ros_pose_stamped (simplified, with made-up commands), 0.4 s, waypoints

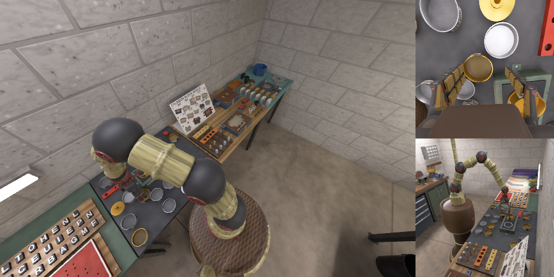R 530 200 72, -1 1 -100, 100 -8 -1, 96. Base. Camera 27 137 960, 40 -48 -79, -77 -64 1
pose: {position: {x: 0.5304, y: 0.1996, z: 0.0718}, orientation: {x: -0.736, y: -0.677, z: 0.001, w: 0.004}}
gripper: {position: 0.0957}
base: {forward: 0.0000, left: 0.0000, turn_left: 0.000}

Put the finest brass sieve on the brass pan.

pose: {position: {x: 0.5224, y: 0.1978, z: 0.0683}, orientation: {x: -0.854, y: -0.520, z: 0.001, w: 0.004}}
base: {forward: -0.0001, left: 0.0000, turn_left: 0.000}
